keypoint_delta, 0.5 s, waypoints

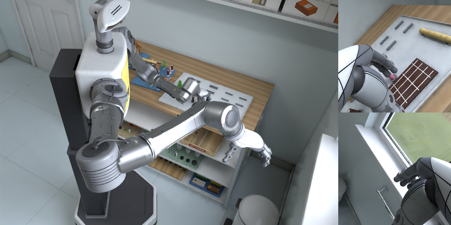R 274 770 604, 0 100 0, 100 0 3, 104, tips 9 -10 133, 25 112 135, 7 113 135, -11 113 131. L 239 1184 1302, 0 100 0, -71 0 -70, 84, tips 10 -1 136, 26 -100 136, 7 -102 135, -10 -43 71. Base. Camera 1265, 3 69 72, 100 -4 0

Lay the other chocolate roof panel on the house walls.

R500500500t500500500 L543504517529501499472499507t501495499i500508500m500510500r500500500 B500500500
